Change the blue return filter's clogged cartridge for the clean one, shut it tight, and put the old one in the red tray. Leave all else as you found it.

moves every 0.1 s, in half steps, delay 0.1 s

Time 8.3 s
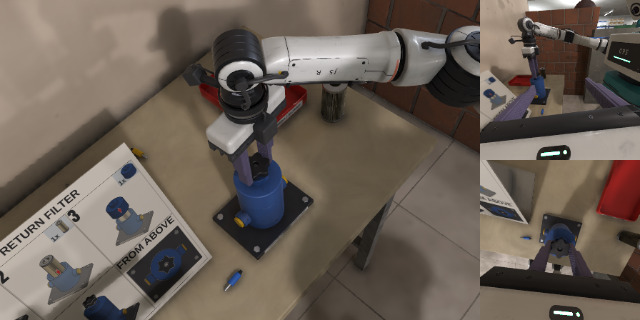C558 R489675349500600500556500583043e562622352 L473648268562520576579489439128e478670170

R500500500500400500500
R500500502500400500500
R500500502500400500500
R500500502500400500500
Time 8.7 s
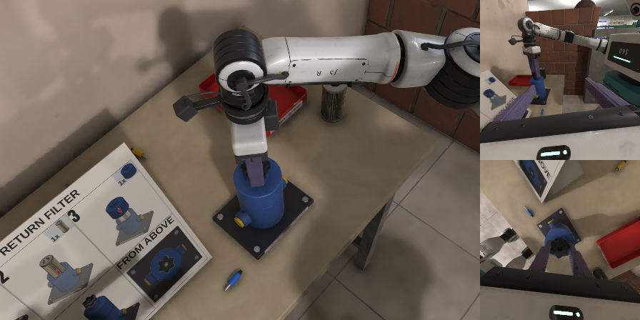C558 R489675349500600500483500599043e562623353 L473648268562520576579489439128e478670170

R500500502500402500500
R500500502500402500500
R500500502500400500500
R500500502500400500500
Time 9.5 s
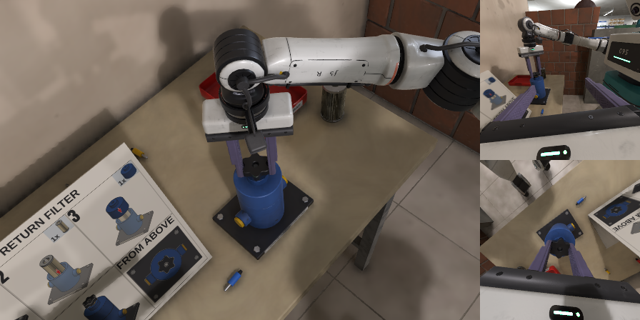C558 R489675349500600500401500487043e562624353 L473648268562520576579489439128e478670170

R499500504500402500500
R499500504500404500500
R500500502500418500500
R498500501500436500518
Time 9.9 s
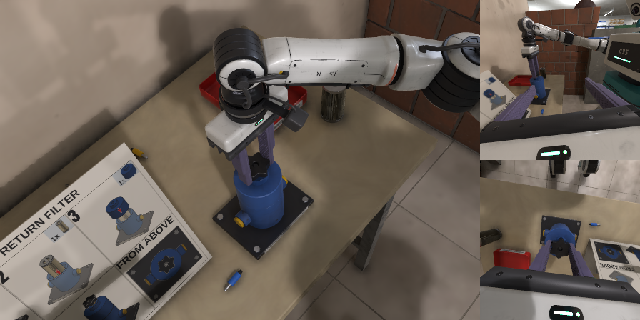C558 R489675349500600500441500419043e562625353 L473648268562520576579489439128e478670170

R498500501500464500500
hold
hold
R500500500
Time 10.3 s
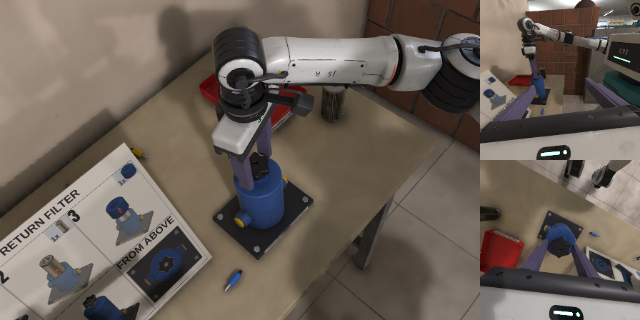C558 R489675349500600500455500411061e561625353 L473648268562520576579489439128e478670170

hold
hold
R500500500500546500500
R500500500500592500500
R500500500500606500500
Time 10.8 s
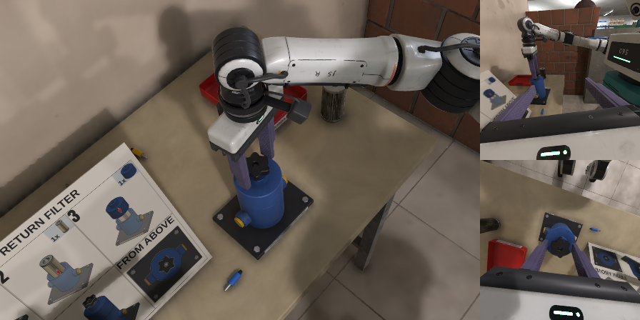C558 R489675349500600500434500425061e561625353 L473648268562520576579489439128e478670170

R500500500500608500500
R500500500500608500500e502488499
R500500500500608500500
R500498500500608500500
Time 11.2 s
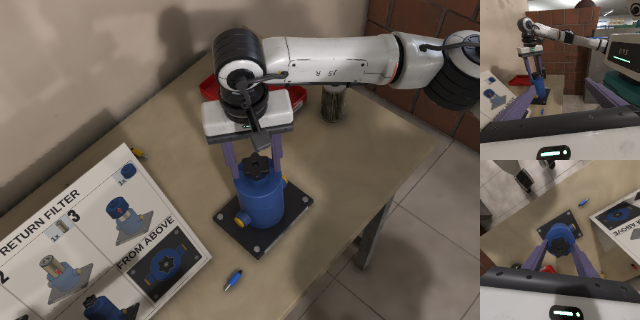C558 R489675349500600500400500498061e562624353 L473648268562520576579489439128e478671170

R500500500500608500500
R500500500500608500500
R500500500500608500500
R500500500500608500500
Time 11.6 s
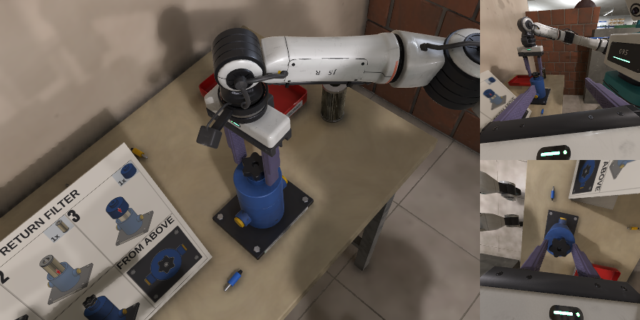C558 R489675349500600500432500573061e562623352 L473648268562520576579489439128e478671170

R500500500500606500500
R500500498500606500500
R500500498500608502500
R500500500500608500500
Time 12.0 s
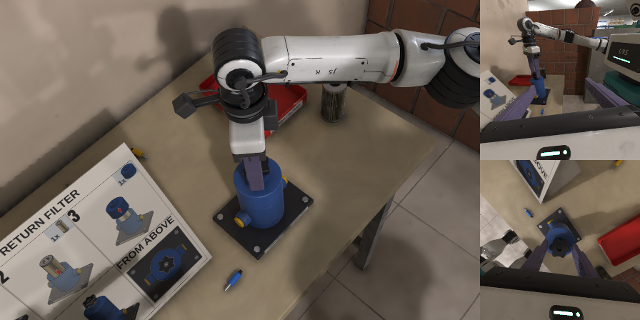C558 R489675349500600500508500600061e562622352 L473648268562520576579489439128e478671170

R500500502500608500500
R500500500500608500500
R500500500500608500500
R500500500500608500500
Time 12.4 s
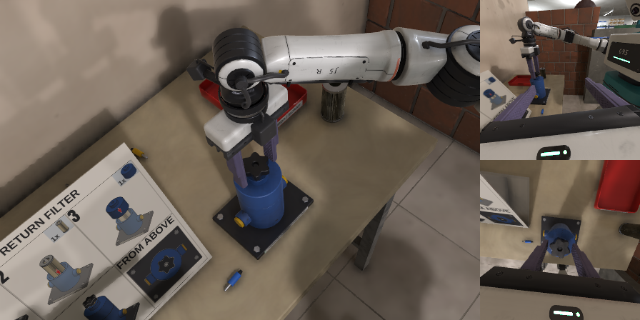C558 R489675349500600500579500561061e562621352 L473648268562520576579489439128e478671170

R500500500500608500500
R500500500500608500500
R500500500500608500500
R500500500500608500500
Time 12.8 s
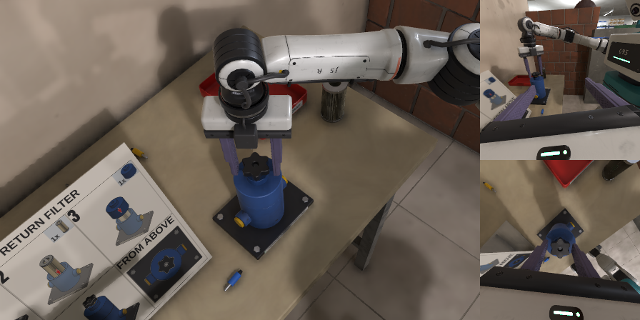C558 R489675349500600500596500472061e563620352 L473648268562520576579489439128e478671170

R500500500500604500500
R500500500500586500500
R500500500500564500500
R500500500498536500500
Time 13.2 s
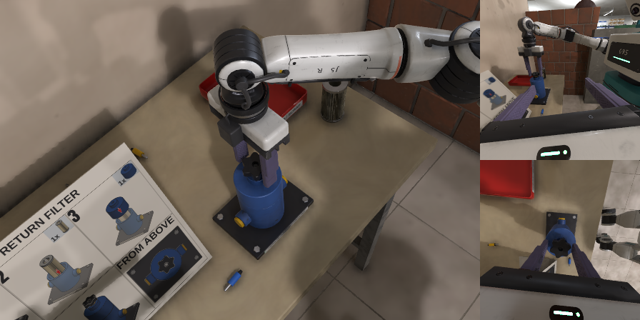C558 R489675349500600500563501422061e563620352 L473648268562520576579489439128e478671170

hold
hold
R500500500500498500460
R500500500500500500460
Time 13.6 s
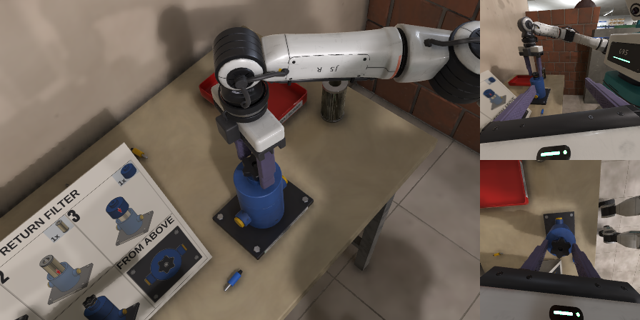C558 R489675349500600500554500416061e563619352 L473648268562520576579489439128e478671170

R500500500500500500460
hold
R500500500502500500460
R500500502502500500490
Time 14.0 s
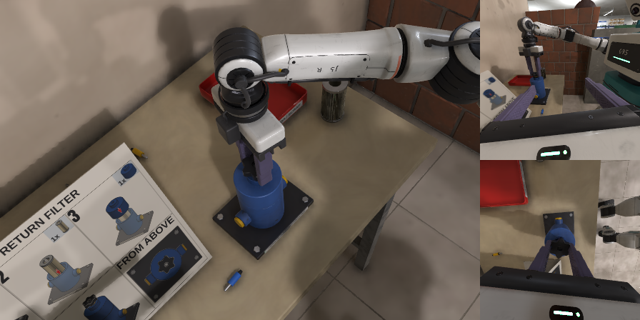C558 R489675349500600499554499416043e563620352 L473648268562520576579489439128e478671170

R500500502502492500490
R500500502502454500490
R500500502502414500500
R500500502502396500500
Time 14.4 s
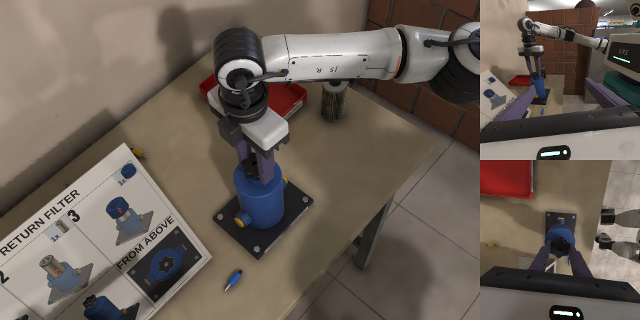C558 R489675349500600499573499432043e563620352 L473648268562520576579489439128e478671170

R500500502502392500500
R500500502500392502500
R500500502500392502500
R500500502500392502500
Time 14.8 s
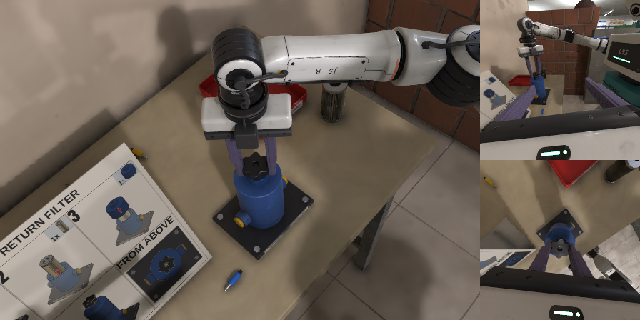C558 R489675349501600500600499508043e562621352 L473648268562520576579489439128e478671170

R500500502500392502500
R500500502500392502500
R500500502500392502500
R500500502500392502500
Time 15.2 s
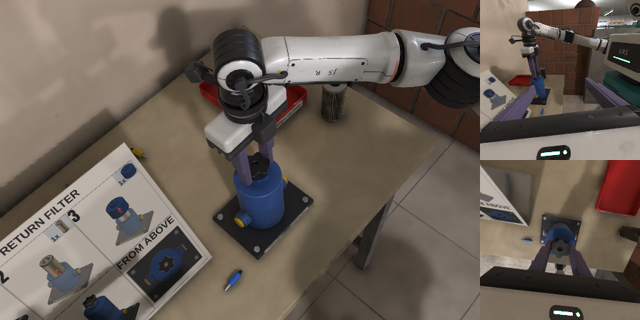C558 R489675349501600500561499579043e562622352 L473648268562520576579489439128e478671170

R500500502500392502500
R500500502500392500500
R500500502498392500500
R500500502498392500500
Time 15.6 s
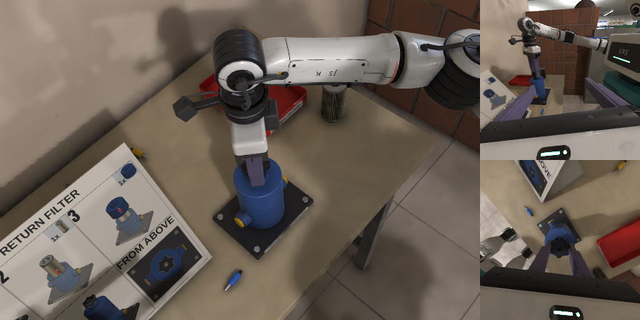C558 R489674349500600501482499598043e562623352 L473648268562520576579489439128e478671170

R500500502498392500500e502496500
R500500502498392500500
R500500502498392500500
R500500502498392500500
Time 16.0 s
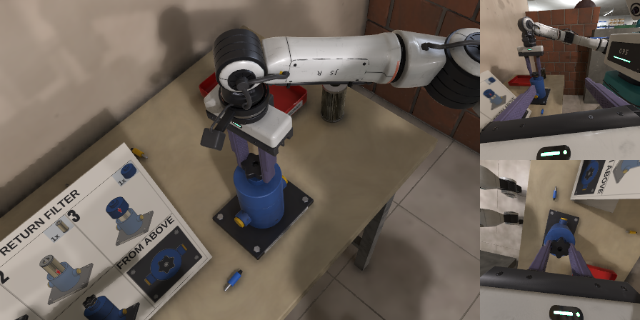C558 R489674349500600500415499553043e562623353 L473648268562520576579489439128e478670170

R500500502500392500500
R500500502500392498500
R500500502500392498500
R500500502500392498500
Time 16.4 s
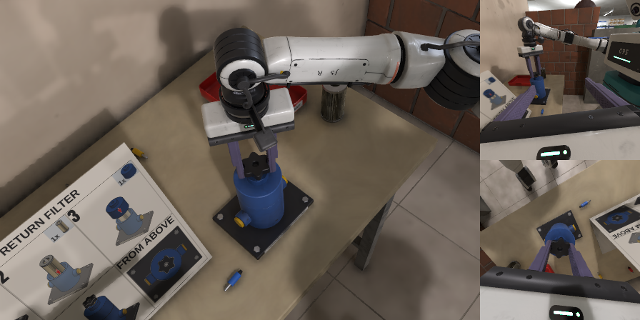C558 R489674349500600500404500472043e562624353 L473648268562520576579489439128e478671170

R500500502500396498500
R500500502500414498500
R500500502500436498519
R500500502500464500500
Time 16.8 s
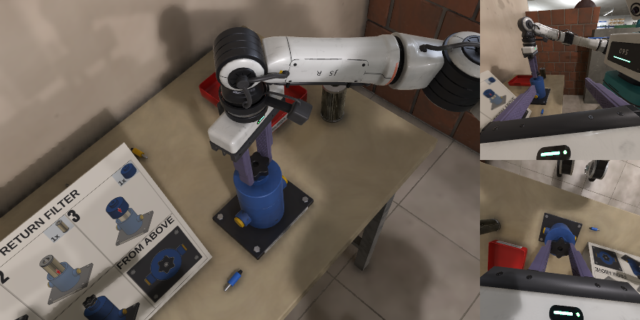C558 R489674349500600500446500416043e562625353 L473648268562520576579489439128e478670170

hold
hold
hold
hold
hold
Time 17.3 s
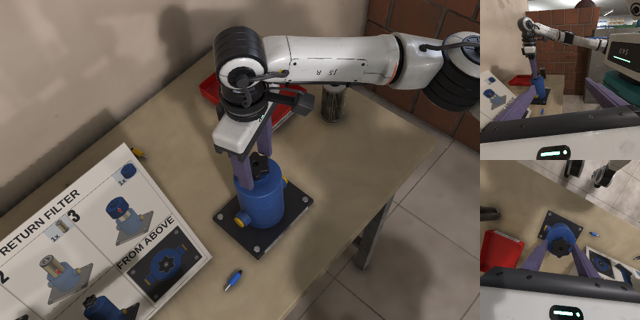C558 R489674349500600500454500411062e562625353 L473648268562520576579489439128e478670170

hold
R500500500500546500500
R500500500500592500500
R500500500500606500500
R500500500500608500500
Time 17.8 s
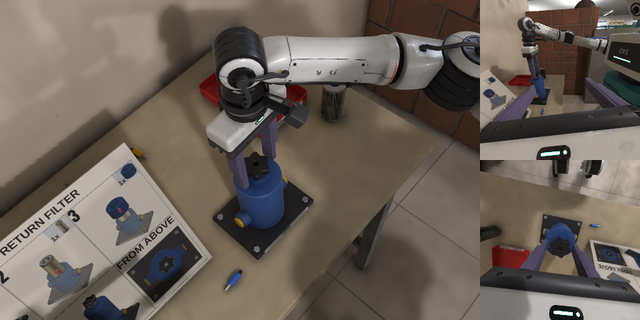C558 R489674349500600500420500440062e562624353 L473648268562520576579489439128e478670170

R500500500500608500500
R500500500500608500500
R500500500500608500500
R500500500498608500500
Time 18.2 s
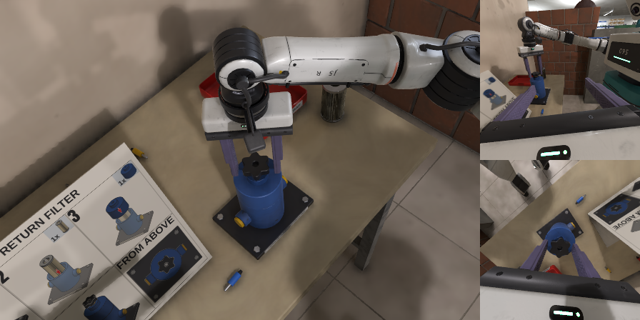C558 R489674349500600500400500509062e562624353 L473648268562520576579489439128e478670170

R500500500500608500500
R500500500500606500500
R500500498500606500500
R500500500500608500500e504490499
